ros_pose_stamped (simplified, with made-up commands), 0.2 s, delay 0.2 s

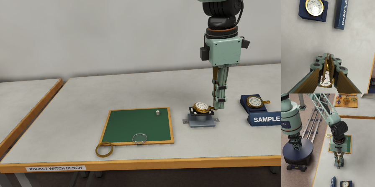R 726 719 81, 5 0 -100, 0 -100 0, 6. Camera 515 73 489, -9 87 -48, 99 5 -9
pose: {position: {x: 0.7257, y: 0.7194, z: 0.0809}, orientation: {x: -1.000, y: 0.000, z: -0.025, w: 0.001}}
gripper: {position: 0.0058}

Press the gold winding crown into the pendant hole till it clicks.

pose: {position: {x: 0.7221, y: 0.7195, z: 0.0789}, orientation: {x: -1.000, y: -0.001, z: -0.022, w: 0.000}}
gripper: {position: 0.0000}
